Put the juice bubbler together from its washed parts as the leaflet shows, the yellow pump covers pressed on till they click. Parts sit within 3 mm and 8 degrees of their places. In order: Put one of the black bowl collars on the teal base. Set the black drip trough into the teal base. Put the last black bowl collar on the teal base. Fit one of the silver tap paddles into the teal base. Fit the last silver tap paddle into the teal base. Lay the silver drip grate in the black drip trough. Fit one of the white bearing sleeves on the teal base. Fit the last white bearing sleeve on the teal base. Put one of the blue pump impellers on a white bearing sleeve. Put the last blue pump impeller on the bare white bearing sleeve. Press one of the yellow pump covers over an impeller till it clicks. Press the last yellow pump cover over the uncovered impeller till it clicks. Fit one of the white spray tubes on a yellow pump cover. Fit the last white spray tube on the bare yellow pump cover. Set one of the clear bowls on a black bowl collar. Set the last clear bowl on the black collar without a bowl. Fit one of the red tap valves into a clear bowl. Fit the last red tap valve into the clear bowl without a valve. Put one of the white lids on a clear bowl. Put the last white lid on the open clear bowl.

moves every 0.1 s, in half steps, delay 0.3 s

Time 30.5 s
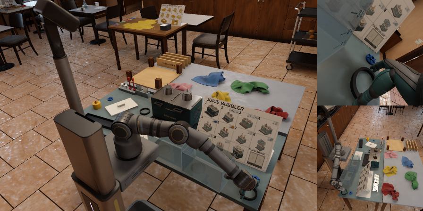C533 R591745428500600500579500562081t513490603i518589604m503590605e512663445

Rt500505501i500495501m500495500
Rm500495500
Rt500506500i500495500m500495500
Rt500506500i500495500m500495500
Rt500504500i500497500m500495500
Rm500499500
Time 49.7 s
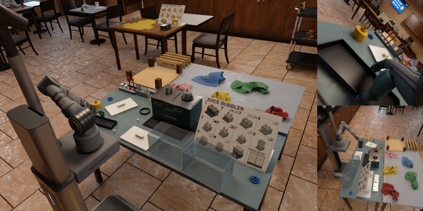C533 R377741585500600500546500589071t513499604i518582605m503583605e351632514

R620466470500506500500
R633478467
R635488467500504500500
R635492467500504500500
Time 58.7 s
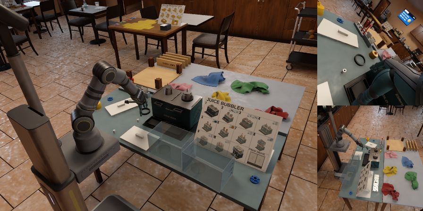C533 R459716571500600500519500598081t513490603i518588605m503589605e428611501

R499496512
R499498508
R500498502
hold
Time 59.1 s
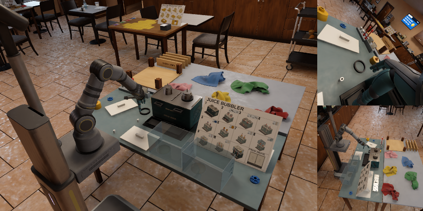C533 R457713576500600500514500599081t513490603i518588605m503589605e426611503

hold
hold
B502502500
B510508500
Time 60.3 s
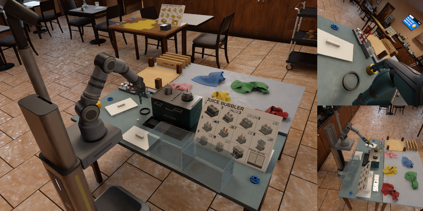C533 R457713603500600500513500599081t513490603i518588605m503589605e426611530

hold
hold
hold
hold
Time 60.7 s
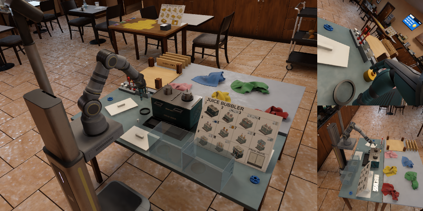C533 R458713609500600500513500599081t513490603i518588605m503589605e426611536

hold
hold
R500514500
R500530502
R502556502
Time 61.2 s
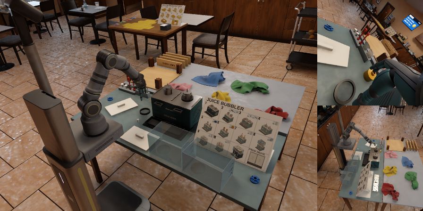C533 R458713609500600500513500599081t513490603i518588605m503589605e426611536

R502576502
R502590500
R500588500
R502572500
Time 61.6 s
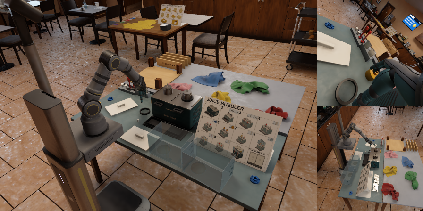C533 R457721609500600500513500599081t513490603i518588605m503589605e433616536

R502554500e568574466
R504536502e538550482
R502526502e523534491
R500518500
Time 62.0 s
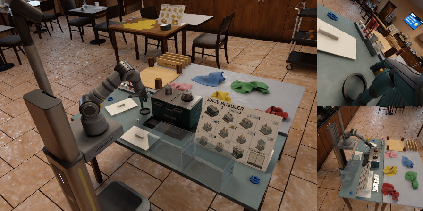C533 R457734609500600500513500599081t513490603i518588605m503589605e450630530

R500512498
hold
hold
hold
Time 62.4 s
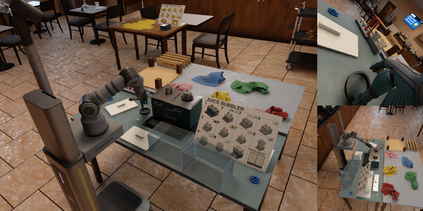C533 R458738609500600500513500599081t513490603i518588605m503589605e453636528

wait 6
R500514498500498500500
R500526498
R502534498
R502528498
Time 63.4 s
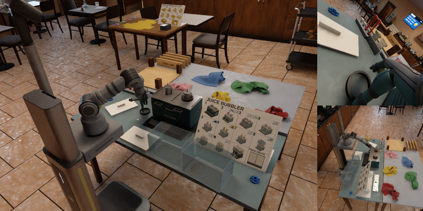C533 R457739609500600500513500599081t513490603i518588605m503589605e454636528

R500522500
R500514500
R500508500
hold
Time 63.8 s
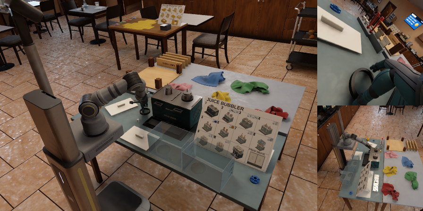C533 R458744609500600500512500599081t513490603i518588605m503589605e457642527

hold
Rt500502501i500497501m500497500
Rt500505501i500495501m500495500
hold
Rt500506501i500497500m500495500
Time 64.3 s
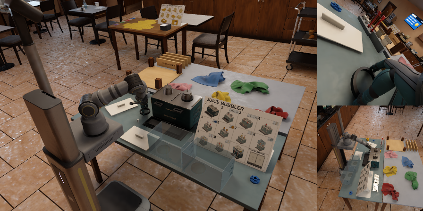C533 R458745609500600500512500599081t513490603i518588605m503589605e457644527

Rt500502501i500504499m500495500
Rm500495500
Rm500495500
Rm500499500
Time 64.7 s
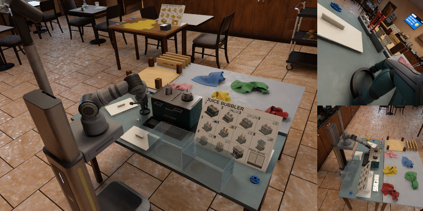C533 R458745609500600500512500599077t513493604i518582606m504584605e457644526

Rt500507501i500498500m500499500
Rt500511502i500495501m500498500
Rt500513502i500494502m500496500
Rt499510501m500494500
Rt499510501i500495501m500493500
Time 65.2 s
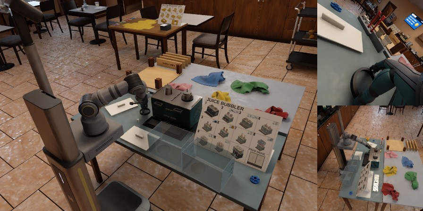C533 R458745609500600500512500599076t513495605i518585606m504582605e457644527

hold
hold
hold
R500484500
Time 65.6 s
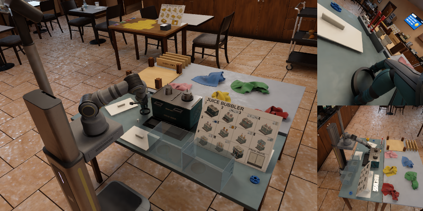C533 R458745609500600500512500599073t513496605i518583606m503582605e457644527

R500464500
R500432500498498500500
R500410498
R502386500e367356567
R504370500
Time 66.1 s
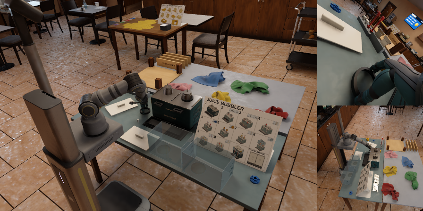C533 R458742609500600500512500599073t513496605i518583606m503582605e455638528

R510360501502502500500
R514358498
R531366496
R545372493t501510501i499496501
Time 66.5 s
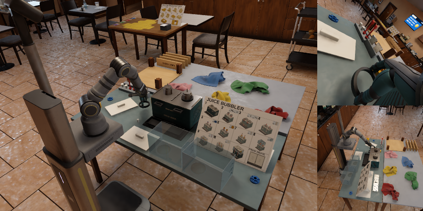C533 R458723609501600500511500599073t513496605i518583606m503582605e432615537

R566384489
R582394485
R599410483
R609420482
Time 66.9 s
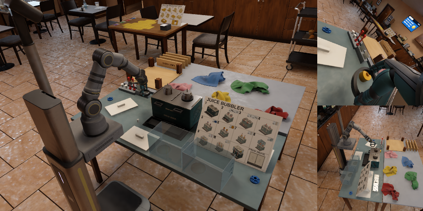C533 R463700608500600501512499599073t513497605i518583606m503582605e420608534

R617434481
R621444480e561536511
R621466480
R613490483
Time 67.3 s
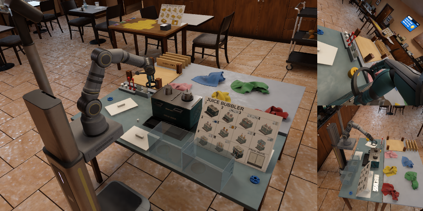C533 R479685606500600500512500599073t513497605i517583606m503582605e423609535

R580520487
R543540493
R514544498
R502536500
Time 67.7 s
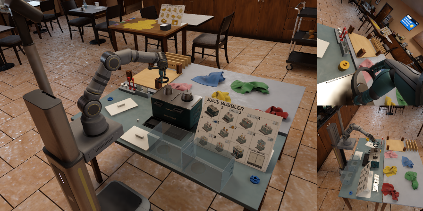C533 R499679603500600500512500599073t513497605i517583606m503582605e435618537

R500526500t499510501m501493500
R500516500
hold
hold
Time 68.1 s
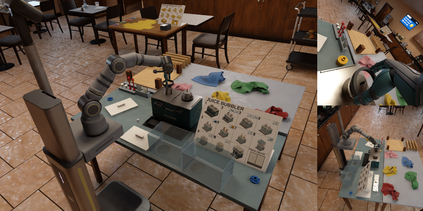C533 R502686602500600500512500599073t513497605i517583606m503582605e437620538

R500500500
hold
hold
hold
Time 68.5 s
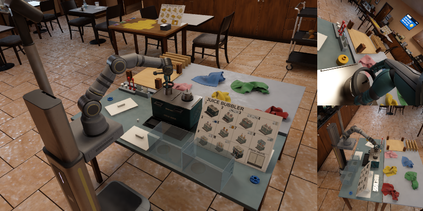C533 R502688602500600500512500599073t513496604i517583606m503582605e437620538

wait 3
R498512498
R496524498
R496538498
R498542500
R500548500
R500550500
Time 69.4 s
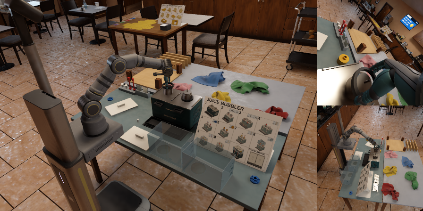C533 R502691602500600500512500599073t513496604i517583606m503582605e437621538

R500542500
R500532500502500500500
R500522500
R500514498t499507502i500497501m500495501
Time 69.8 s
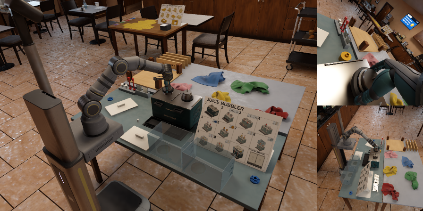C533 R502699602500600500512500599073t513496604i517583606m503582605e439623539

R500508498t500502500i500499500m500498500
Rt500499500i500501500m500501500
Rm500501500
Rt500499500i500502500m500502500
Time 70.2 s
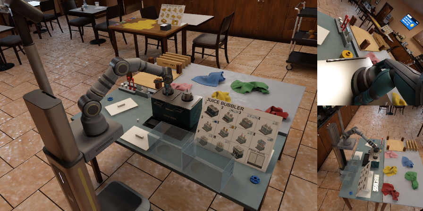C533 R502702602500600501512499599075t513496605i518584606m503582605e440624539

Rt500498500i500502499m500503500
Rt500495499i500502499m500507500
Ri500503499m500506500
Ri500504499
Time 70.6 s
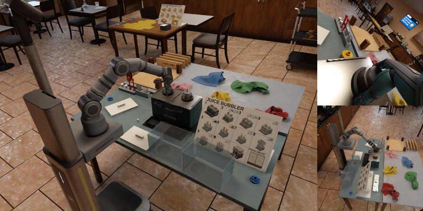C533 R502702602500600501512499599079t513494604i518586605m503584605e440624539

Ri500505499
Ri500504499
hold
hold
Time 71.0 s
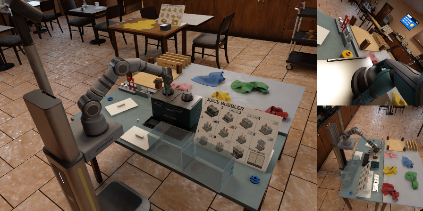C533 R502703602500600501512499599081t513490603i518590604m503590605e440624539

R500482500i500499500
R500464502500498500500
R492438513499490494500
R481422524498482486500t500503501i500493502m500497500e474472495
R465420544498472480500t500508502i500487502m500491500
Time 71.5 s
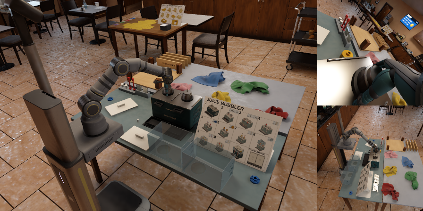C533 R502702602500600501512499599081t513489603i518590604m503590605e439623539

R453430559501466476500t500511501i500486501m500488500
R443456572501462474500t500512501i500495500m500488500
R436482581503462472500t500509500i500497500m500495500
R434512583503462472500t500503500i500498500m500495500
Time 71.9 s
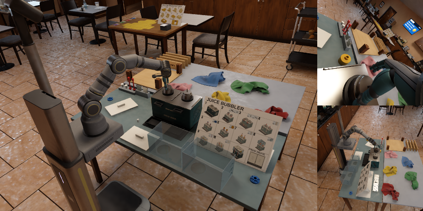C533 R499689606508600500501500600077t513493604i518581606m503585605e435619539

R434532583505462472500t500499500i500499500m500499500
R436548579507462473500t500503500i500496500m500497500
R439556577509462473500t500501500i500499500m500499500
R439560573511462473500e514524518
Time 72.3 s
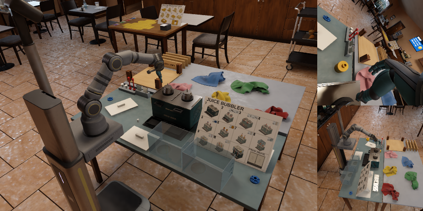C533 R488687620523597505478500598060t513503605i518575605m503576605e430618543

R439560573513462473500t500505500i500496500m500497500
R441560574515462476500t500499500i500499500m500499500
R441562572515462476500t500504500i500497500m500498500
R443562572517462478500t500498500i500503500m500501500
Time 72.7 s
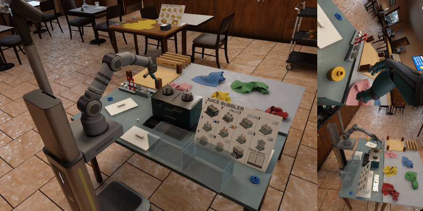C533 R478696634536592517457500590057t513504605i517574605m503574605e432622547

R443562572519462478500
R448562568520462480500
R450560563520464482500
R460554552518470486500
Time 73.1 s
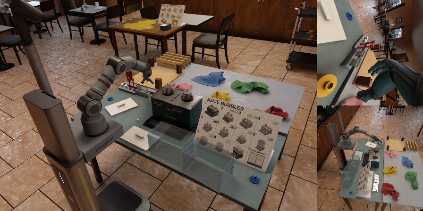C533 R468706647543584534438500578054t513506605i517572606m503573605e436630551

R471544539514478487500
R481532526509484491500
R486522516507488495500
R491514511504492496500
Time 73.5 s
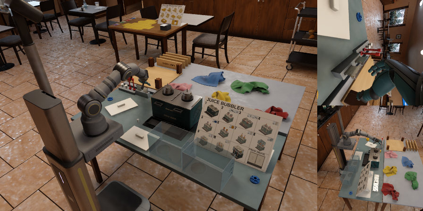C533 R460716658543575551424500564057t513505605i518574605m503574605e441642554

R495508505504496498500
R498504504
hold
R500500500
